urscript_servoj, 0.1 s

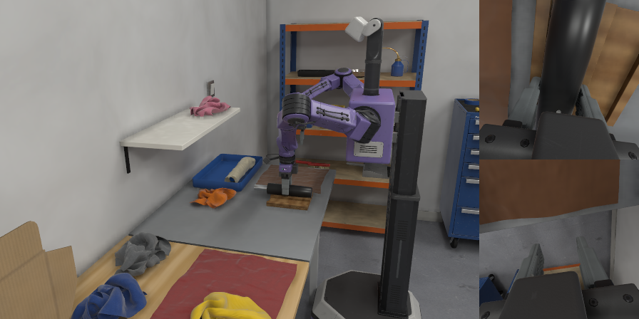R joints 130 64 45 129 -56 -88 -7, 397 -244 132, 0 0 -100, 100 -1 0, 47. L joints 119 39 41 129 -72 -63 -84, 366 156 38, 0 0 -100, 1 100 0, 49. Torso joints 734. Base. Camera 57 1772 732, 29 -90 -32, -95 -30 -3
servoj([2.2705, 1.1223, 0.7936, 2.2444, -0.9733, -1.5398, -0.1212]) # right
rq_move(127) # right
servoj([2.0761, 0.6875, 0.7148, 2.2434, -1.2652, -1.0969, -1.4698]) # left
rq_move(121) # left
set_torso([0.734])
set_base([0.000, 0.000, 0.0000])

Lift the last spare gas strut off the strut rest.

servoj([2.2699, 1.1296, 0.8017, 2.2485, -0.9694, -1.5505, -0.1165]) # right
servoj([2.0808, 0.6923, 0.7184, 2.2493, -1.2614, -1.1034, -1.4661]) # left
rq_move(148) # left
set_torso([0.746])
set_base([0.000, 0.000, 0.0005])
